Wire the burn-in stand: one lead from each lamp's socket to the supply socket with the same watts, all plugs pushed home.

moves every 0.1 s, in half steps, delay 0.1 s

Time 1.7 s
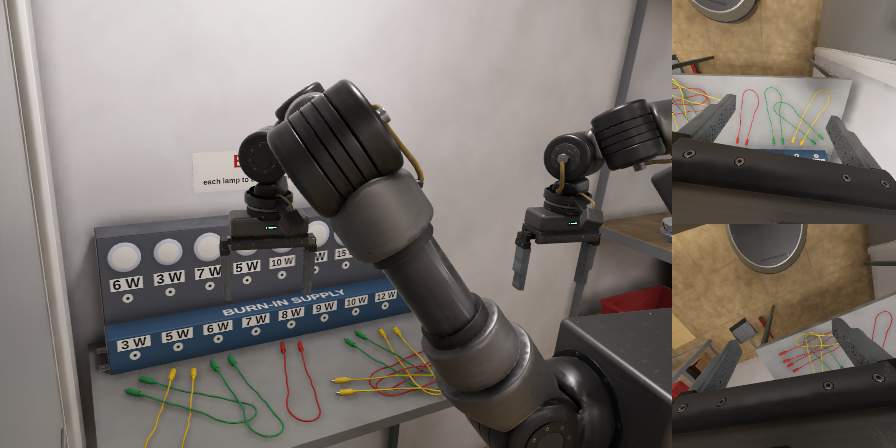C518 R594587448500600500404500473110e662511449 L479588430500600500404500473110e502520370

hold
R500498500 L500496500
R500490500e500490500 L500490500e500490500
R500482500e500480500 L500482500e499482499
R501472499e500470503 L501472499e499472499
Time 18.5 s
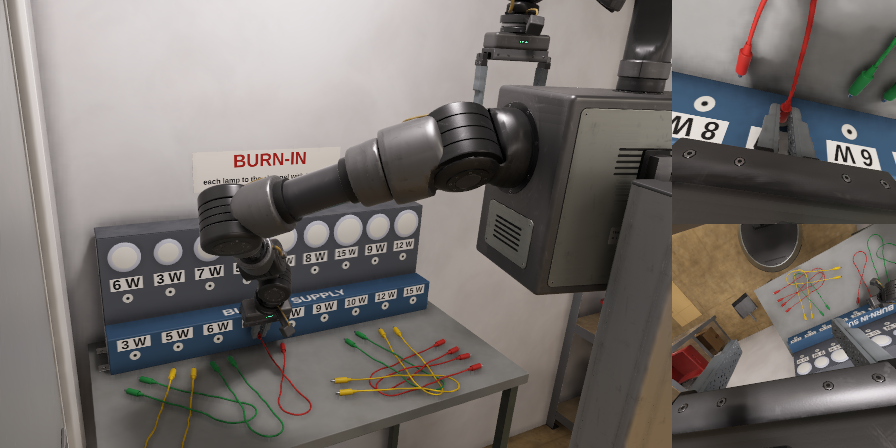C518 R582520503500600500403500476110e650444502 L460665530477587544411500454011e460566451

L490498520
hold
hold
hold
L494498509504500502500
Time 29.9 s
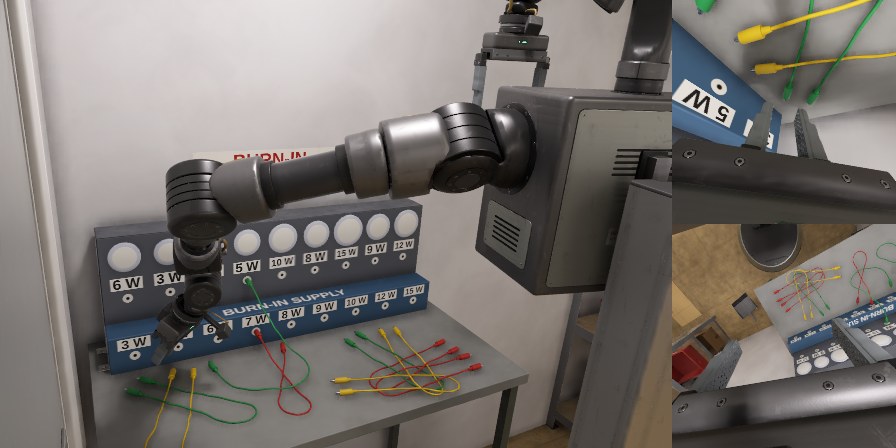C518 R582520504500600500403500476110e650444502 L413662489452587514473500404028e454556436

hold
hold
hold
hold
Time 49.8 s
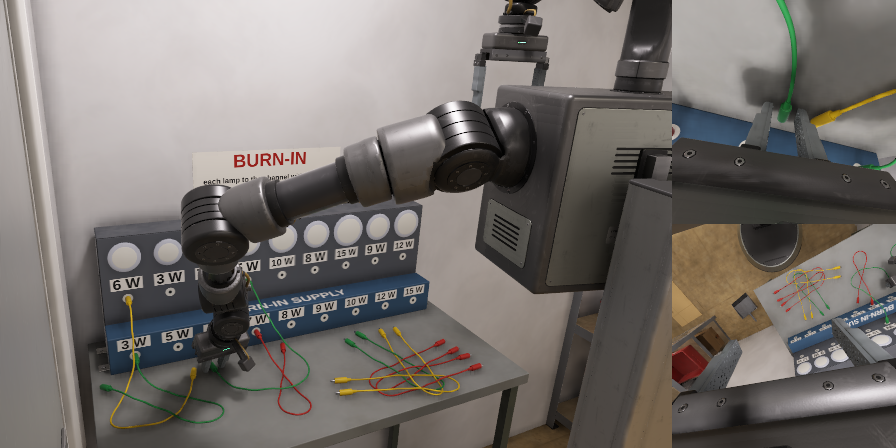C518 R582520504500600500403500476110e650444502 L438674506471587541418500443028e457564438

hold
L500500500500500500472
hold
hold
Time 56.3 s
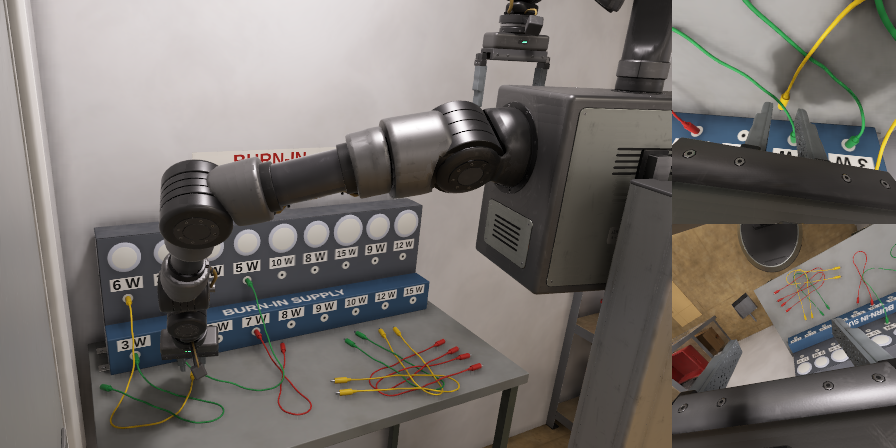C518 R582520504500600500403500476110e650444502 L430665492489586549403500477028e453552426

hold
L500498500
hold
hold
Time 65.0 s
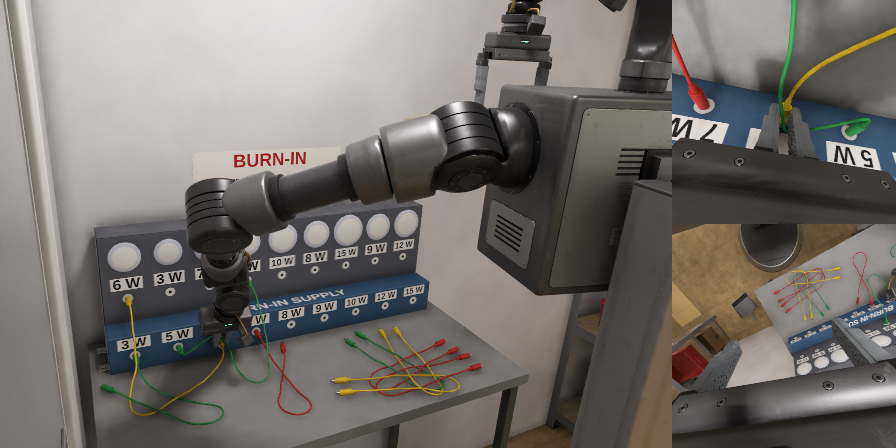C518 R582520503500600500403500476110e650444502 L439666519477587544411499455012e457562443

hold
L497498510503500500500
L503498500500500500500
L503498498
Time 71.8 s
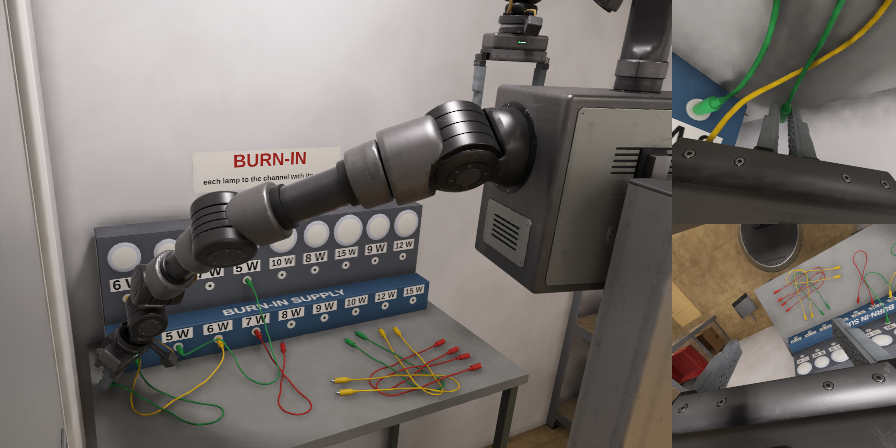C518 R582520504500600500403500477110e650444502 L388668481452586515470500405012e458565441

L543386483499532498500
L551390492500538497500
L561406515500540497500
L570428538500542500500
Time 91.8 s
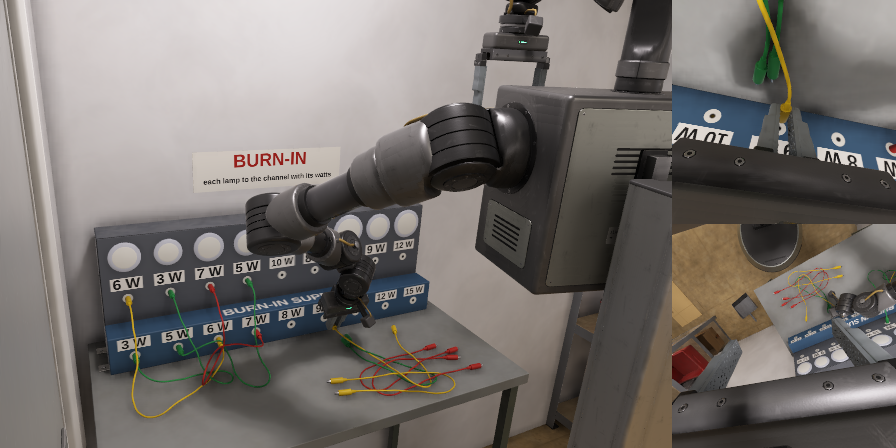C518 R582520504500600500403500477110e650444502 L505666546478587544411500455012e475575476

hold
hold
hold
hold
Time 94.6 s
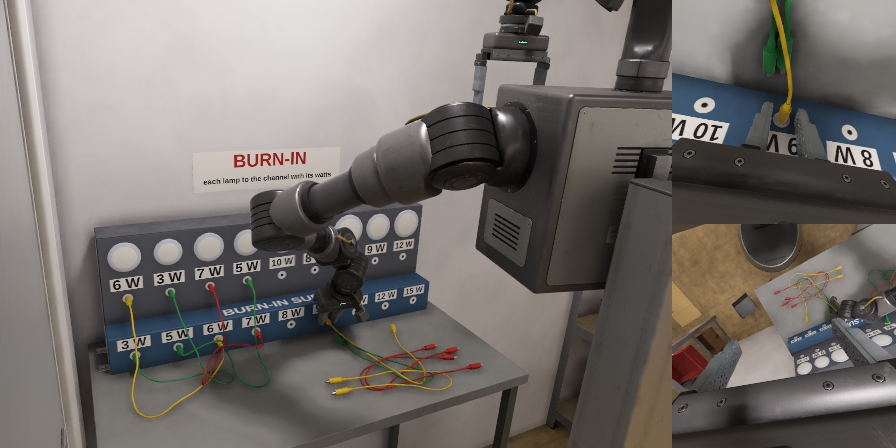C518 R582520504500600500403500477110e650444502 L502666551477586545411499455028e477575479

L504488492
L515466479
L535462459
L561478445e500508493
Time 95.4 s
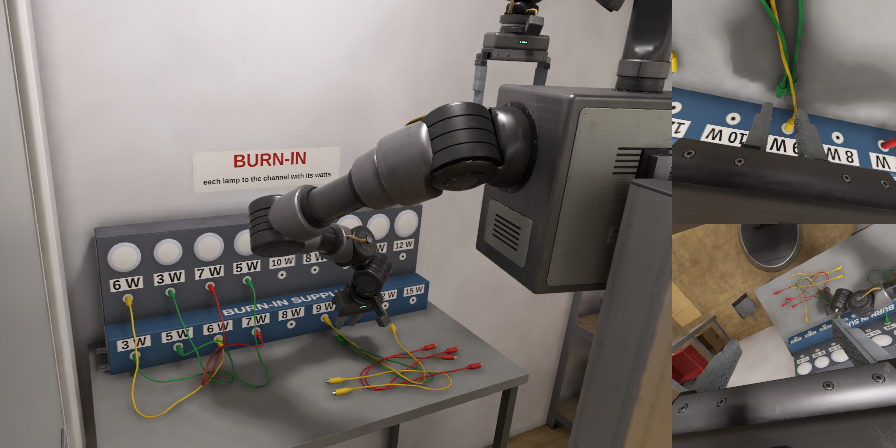C518 R582520504500600500403500477110e650444502 L515664539477586545411499455028e478578476

L503506498
hold
hold
L516494481499500498500
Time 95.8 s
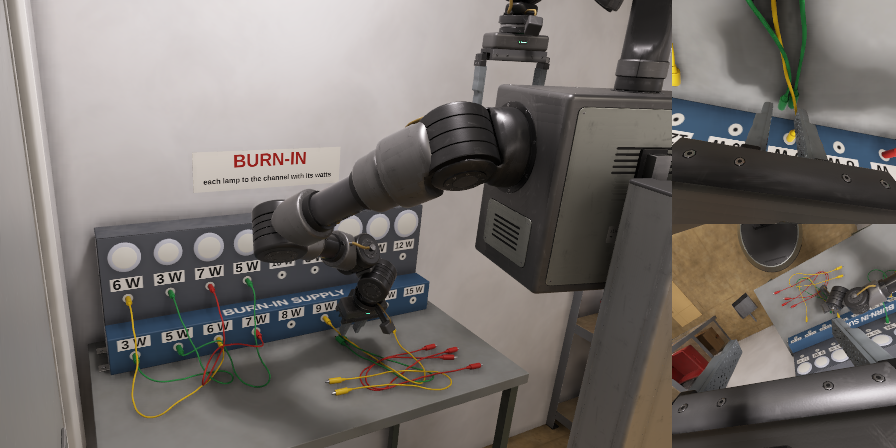C518 R582520504500600500403500477110e650444502 L516665539477586545411499455028e478579476

L531490462495496496500
L540490453484488489500e522518513
L536492458473480483500e533510538
L530494460466476481500e533498548
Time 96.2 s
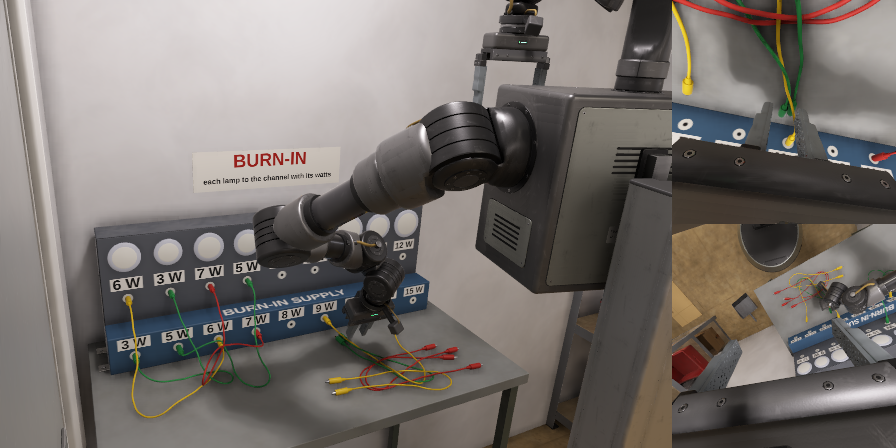C518 R582520504500600500403500477110e650444502 L521664532479589540412501452028e480581476

L527506463469476481500e527498537
L521518472477480485500
L511518482486488491500
L504508492
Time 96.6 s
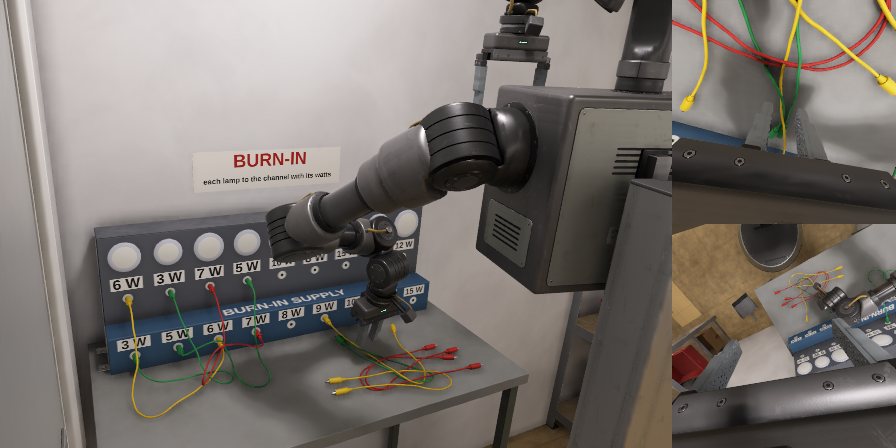C518 R582520504500600500403500477110e650444502 L527665525487598518421500438028e485582483

hold
hold
hold
hold
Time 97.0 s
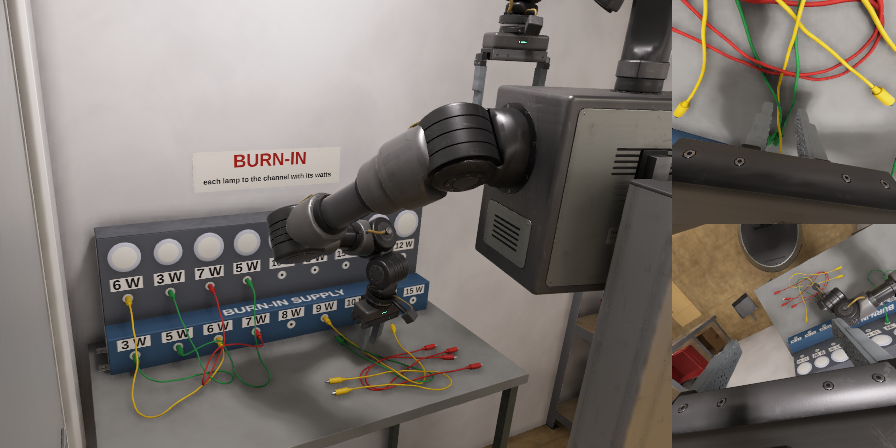C518 R582520504500600500403500477110e650444502 L527666524487598516422500438028e485582483

L507512502500500500492
L512524506500498500500
L513534508500496500500
L508532511501494502500
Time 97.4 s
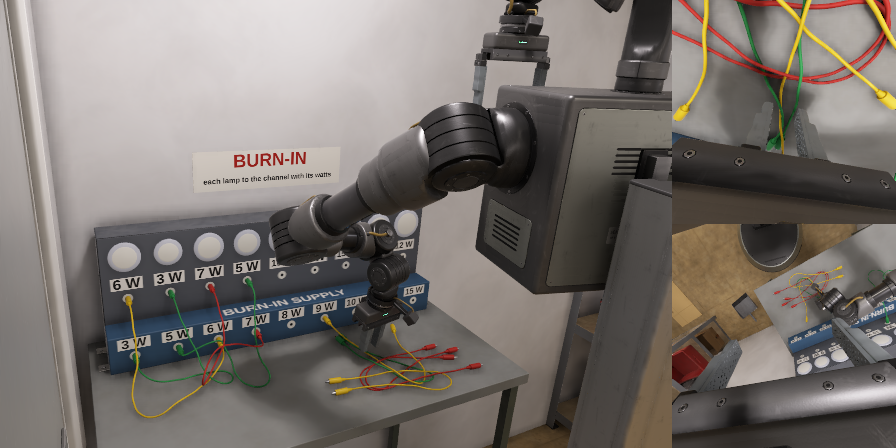C518 R582520504500600500403500477110e650444502 L529669525487598516422500437020e488584483

L504530512
L498526511500498500500
L496516508
hold
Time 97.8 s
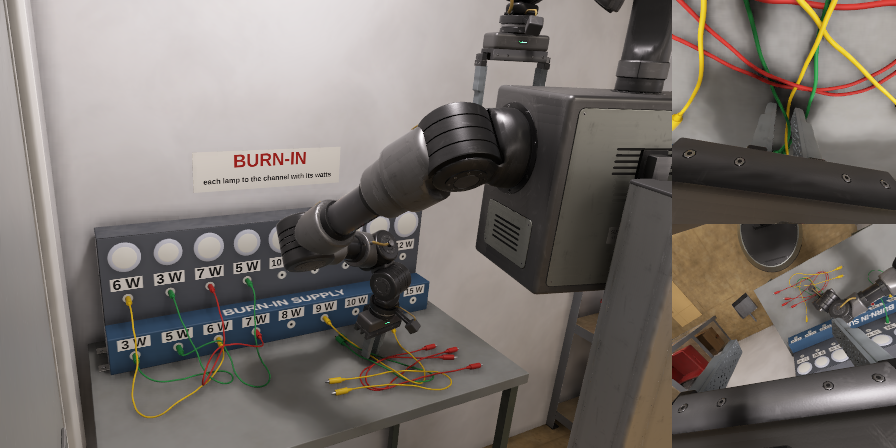C518 R582520504500600500403500477110e650444502 L529674527486598516424500435020e490586483

hold
hold
hold
L498502501500500500481
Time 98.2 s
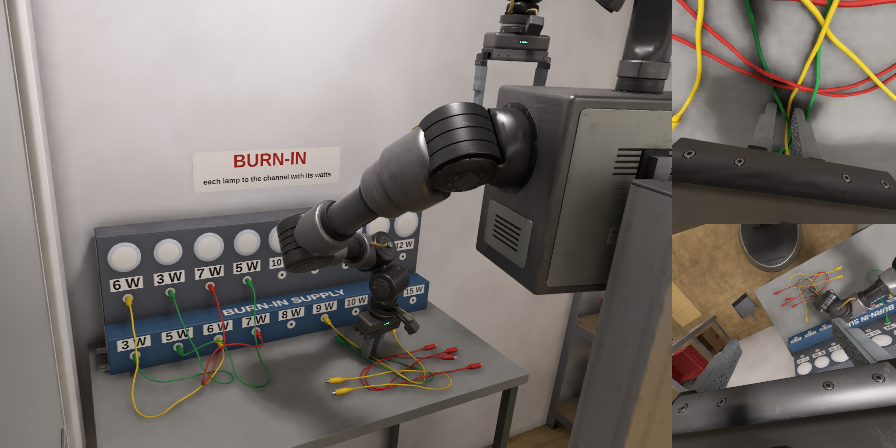C518 R582520504500600500403500477110e650444502 L529675527487598516424500435019e490586483

hold
hold
hold
hold
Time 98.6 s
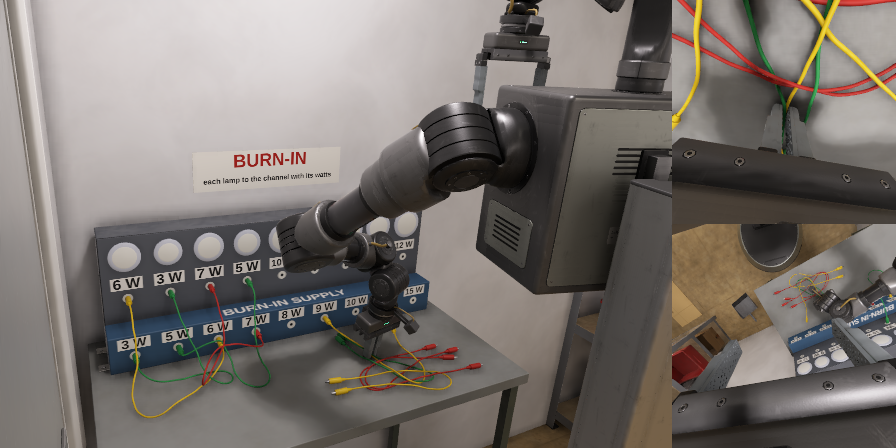C518 R582520504500600500403500477110e650444502 L529675528487598516424500435003e489586483

hold
hold
hold
L500500500
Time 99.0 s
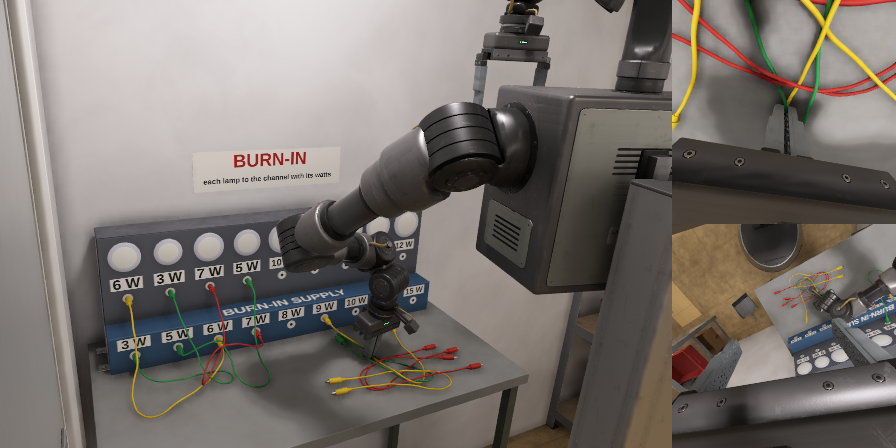C518 R582520504500600500403500477110e650444502 L529675528487598516424500435003e489586483

L506488495
L514476489
L526478478
L536492468e522530486
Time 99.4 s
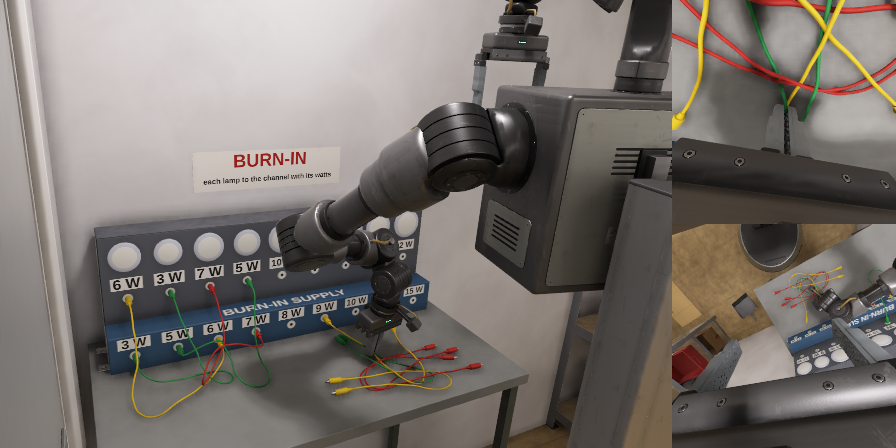C518 R582520504500600500403500477110e650444502 L530672526486598516424500435003e489586483

L543506464e530550470
L547516460e533552468
L546514461e525536477
hold
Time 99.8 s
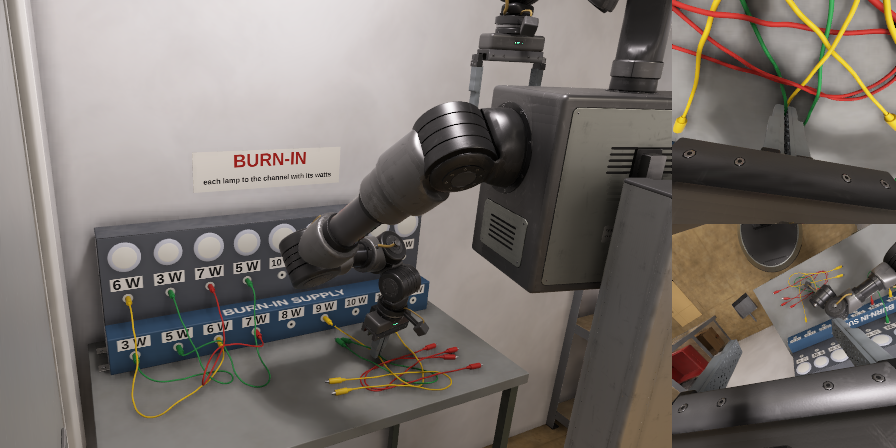C518 R580520505500600500403500476110e650444502 L533673524483597519425499434003e494593479

hold
L541506468
hold
hold
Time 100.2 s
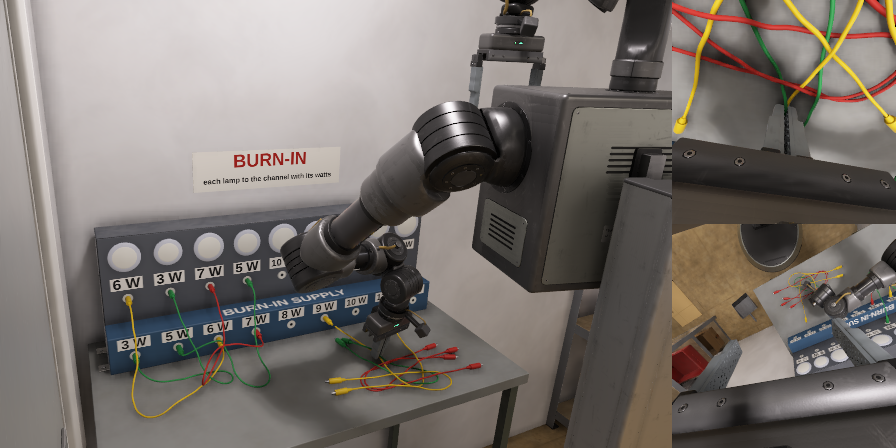C518 R581520505500600500403500476110e650444502 L533672524482597519425499434003e494594479

L541506467491504492525
hold
hold
hold
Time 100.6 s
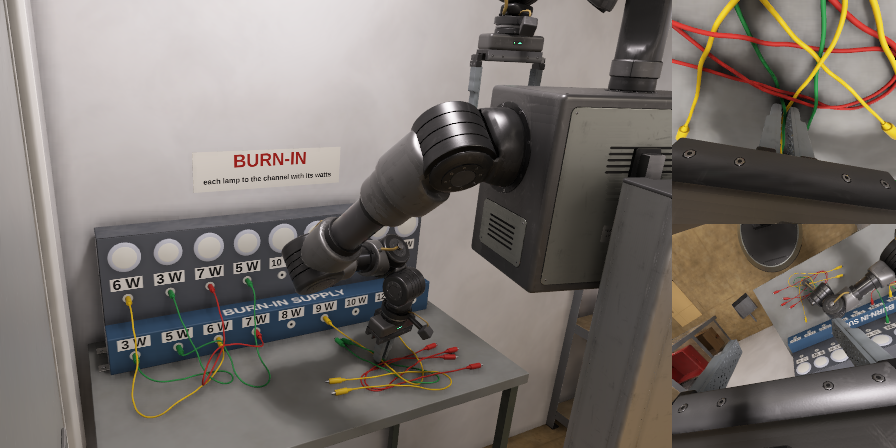C518 R581520505500600500403500477110e650444502 L537674521485597517424499435016e495594479

hold
hold
L494498505e501506492
L497492502e503510490
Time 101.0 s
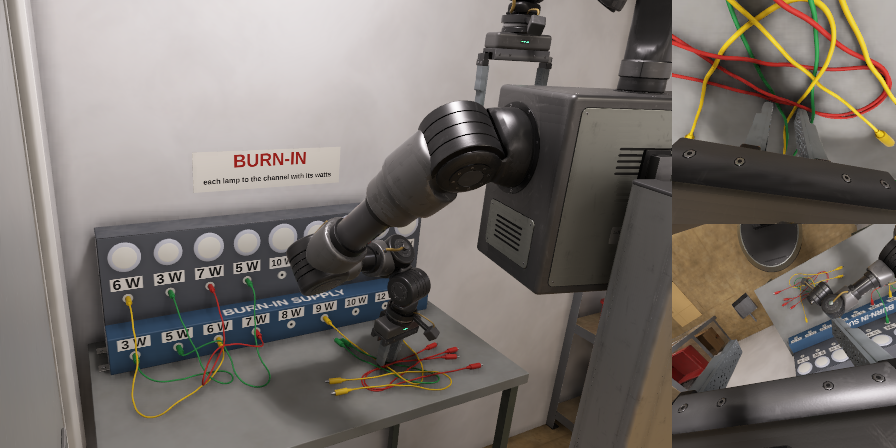C518 R582520504500600500403500477110e650444502 L538673520486598516424500435028e496595478

Le503508490
L503496498500500500500
L502498499
hold
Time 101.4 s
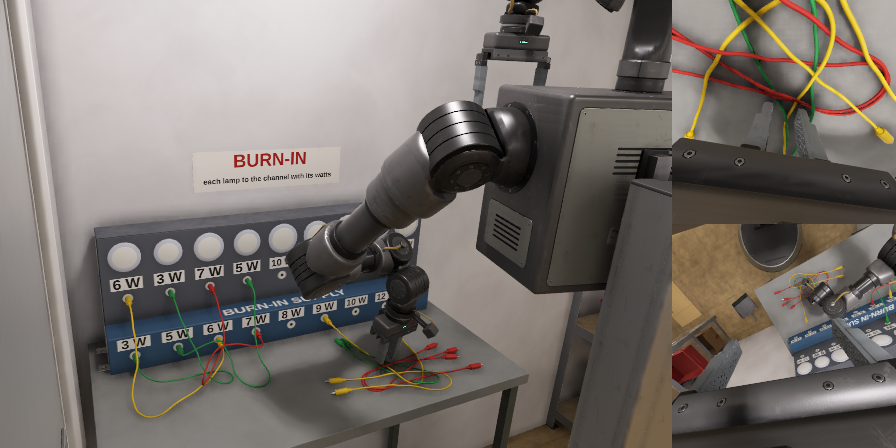C518 R583520504500600500403500477110e650444502 L538672520486598516424500435028e496596477

hold
hold
hold
L496472505516538508500e465476496
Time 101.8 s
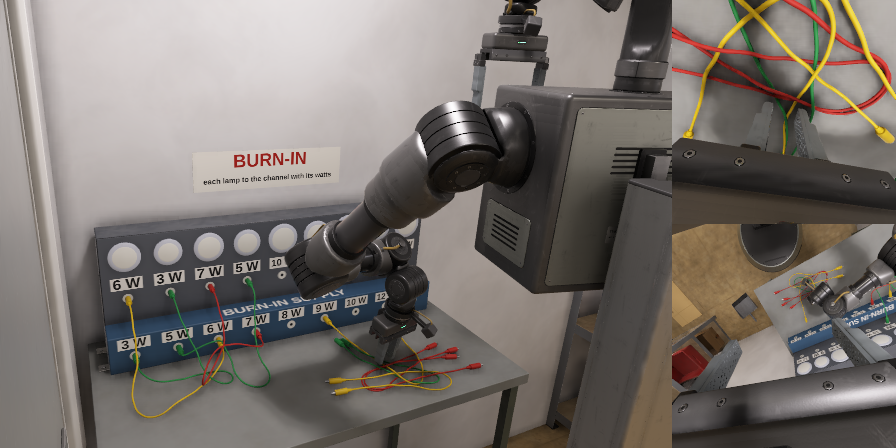C518 R582520504500600500403500477110e650444502 L537672520487598516424500435028e496596477

L490450513529568516500e436460480
L472452523527552517500e440468470
L458472534517512510500
L440488547516484508500
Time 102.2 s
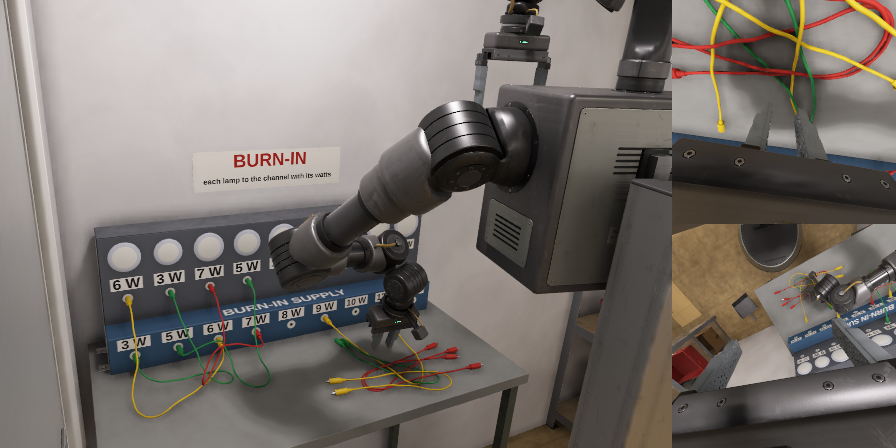C518 R582520504500600500403500477110e650444502 L533664524485592535408500461028e486590473

L430494554519472509500
L433502547516474508500
L448504534512482506500
L469504518
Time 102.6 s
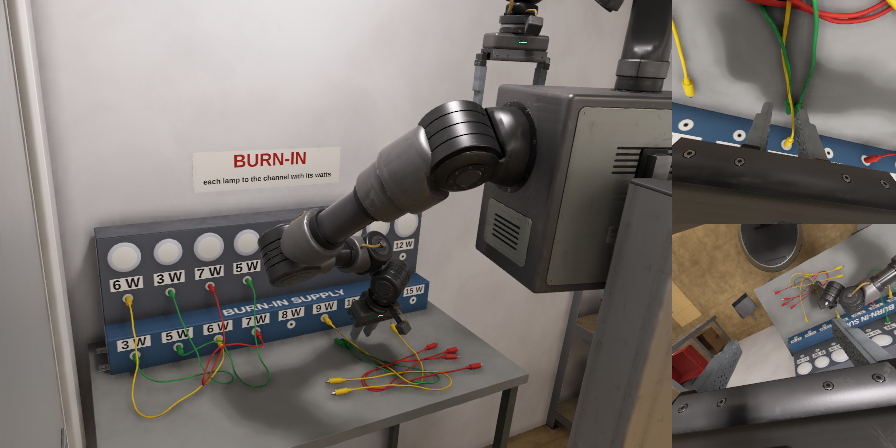C518 R582520504500600500403500477110e650444502 L521664533475588541415500448028e483588471

hold
hold
hold
hold
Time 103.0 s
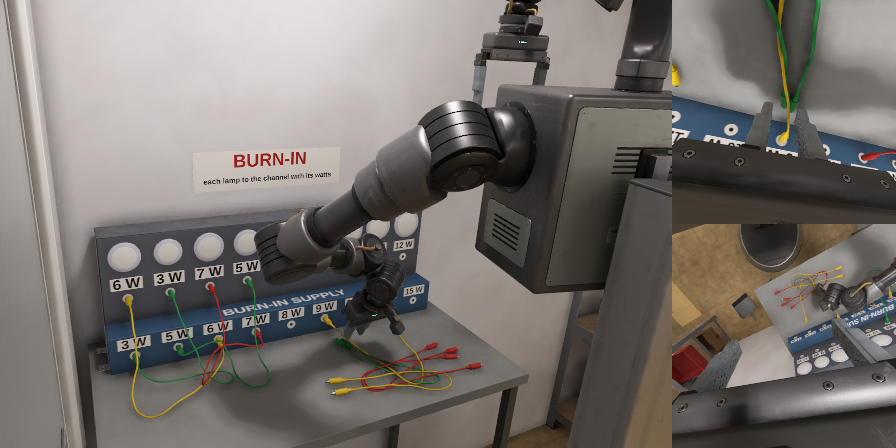C518 R582520504500600500403500477110e650444502 L519664534473587542416500446028e481587471

hold
hold
L502500499
hold
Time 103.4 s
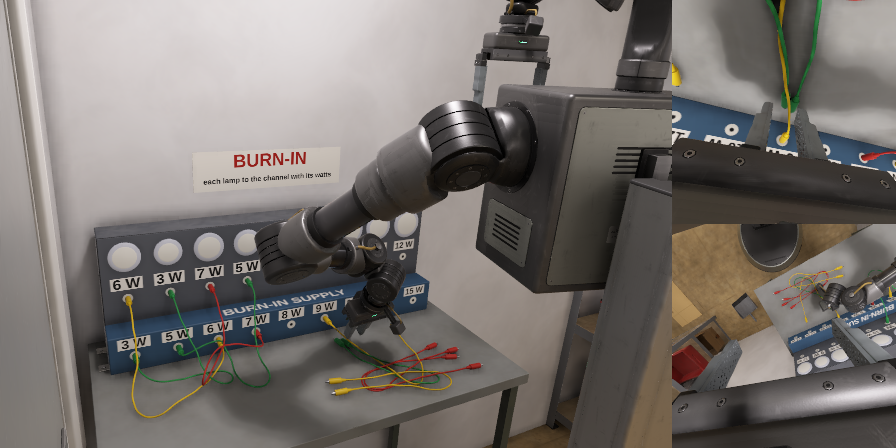C518 R582520504500600500403500477110e650444502 L519664534473587542416500446028e481587471

hold
hold
L496506481495500496487
L489514466487500492500
L489528468480500487500
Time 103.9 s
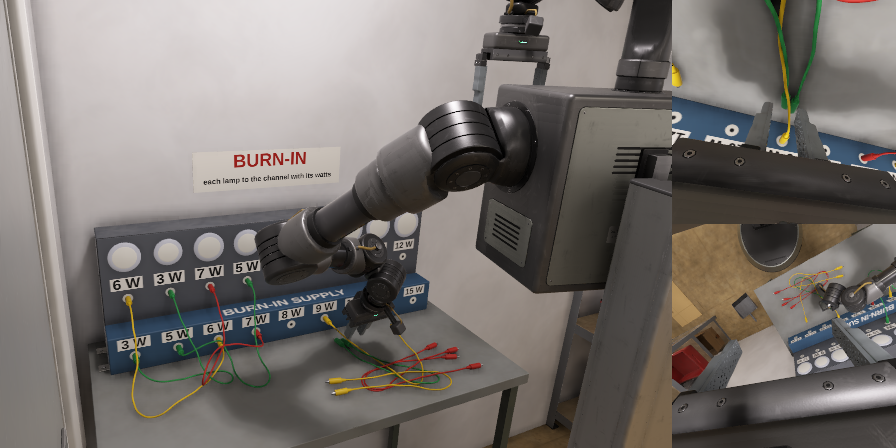C518 R582520504500600500403500477110e650444502 L519665533474587541416500446028e481587470

L493538483480500487500e502500506
L498544494486500491500e507502510
L500540500
L501524502
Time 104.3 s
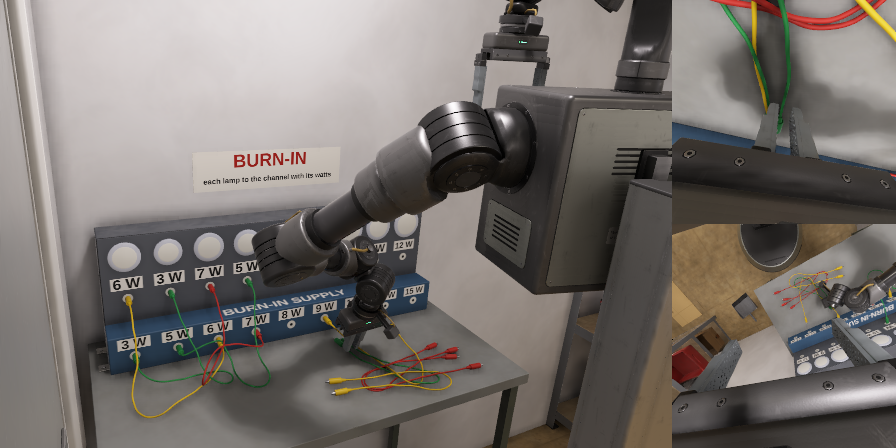C518 R582520504500600500403500477110e650444502 L517673529481594530416500446015e481588470

hold
L500502500500500500500
hold
hold
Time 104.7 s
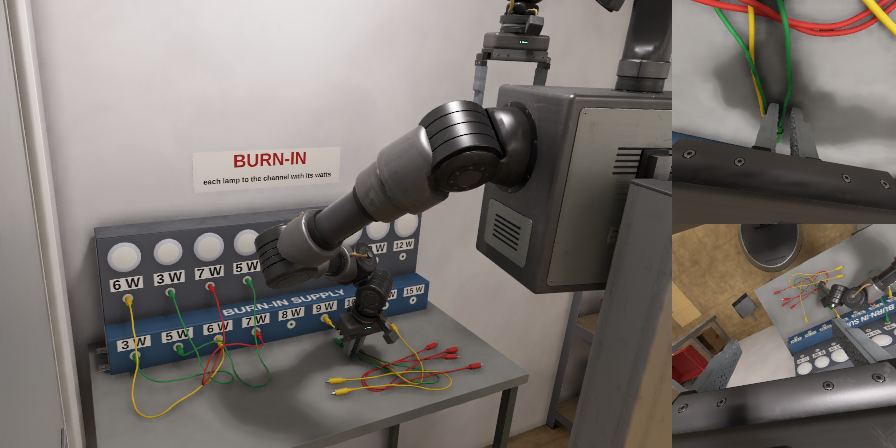C518 R582520504500600500403500477110e650444502 L517674529481594530416500446015e482588470

L500502500499500498485
hold
L500502500500500500500
hold
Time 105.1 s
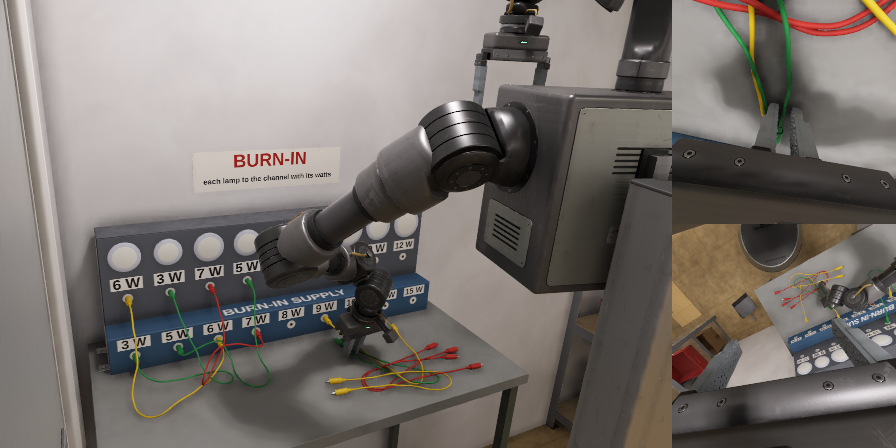C518 R582520504500600500403500477110e650444502 L517674529481594529416500446004e482588470

hold
hold
hold
hold
L488490491501504502500
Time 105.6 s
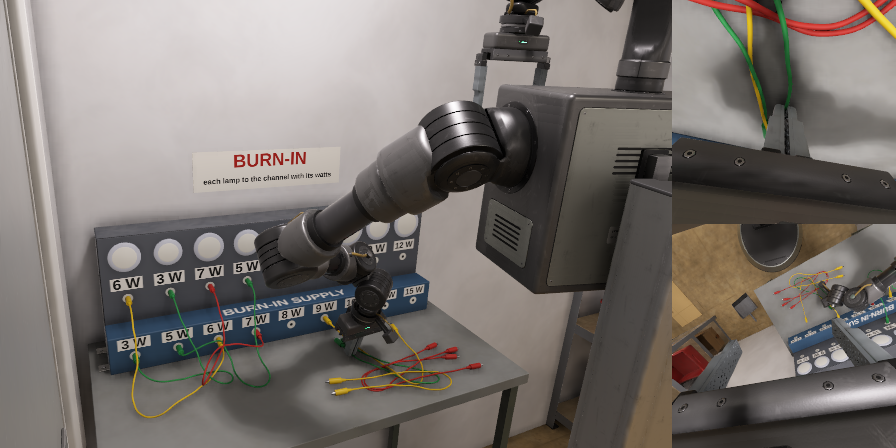C518 R582520504500600500403500477110e650444502 L517674529481594529416500446002e482588470

L474480482504506502500
L459482475507510502500
L454492472508512504500
L456506470505512504500
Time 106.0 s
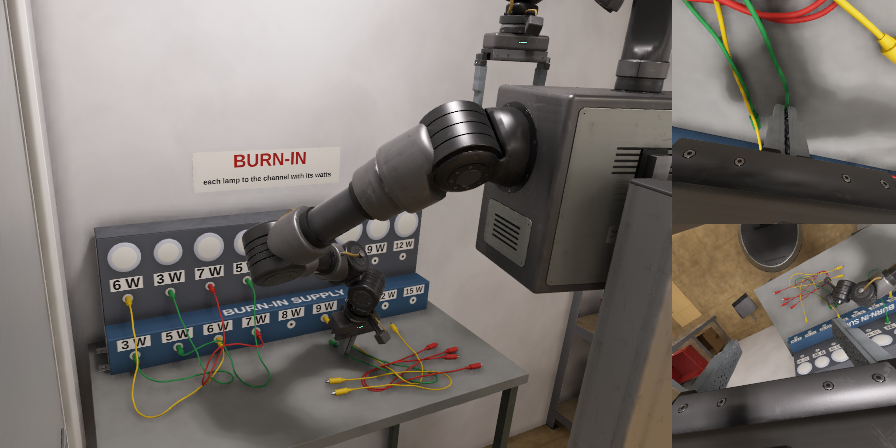C518 R582520504500600500403500477110e650444502 L511672525481593533413500450002e477585465

L462514476505508504500
L476512488504504502500
hold
L500500500
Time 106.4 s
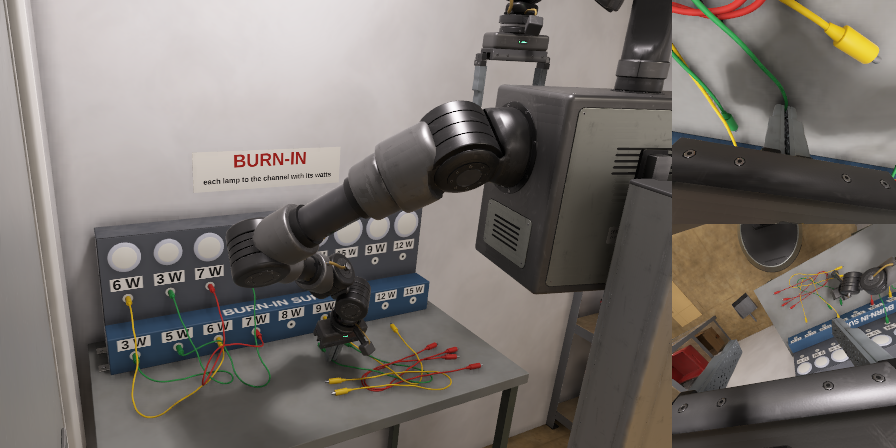C518 R582520504500600500403500477110e650444502 L505674521481591537411500454002e471582457

hold
hold
hold
hold
